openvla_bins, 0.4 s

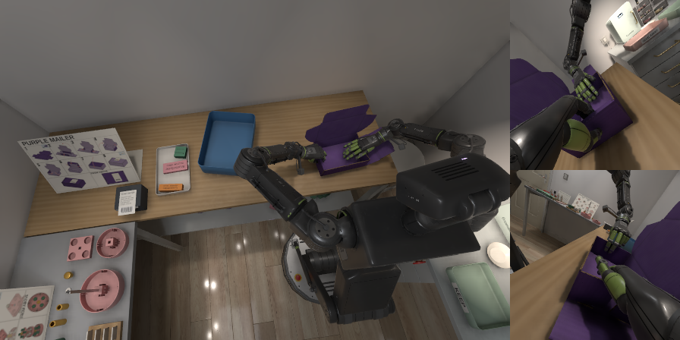R 530 -63 1243, -19 63 76, -96 4 -27, 0, tips 54 105 74, 22 117 119, 4 122 122, -13 118 118, -38 117 92. L 311 -43 1200, 32 31 89, -92 33 22, 3, tips 16 -43 122, 23 -62 125, 5 -62 125, -10 -43 56, -22 -41 51. Base. Camera 1130, -3 -41 -91

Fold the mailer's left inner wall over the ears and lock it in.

128 128 128 128 128 128 1 128 128 128 128 128 128 128 128 128 128 128 128 128 128 128 129 129 129 128 128 128 29 125 153 139 130 112 133 128 112 134 128 128 128 128 128 128 128 128 128
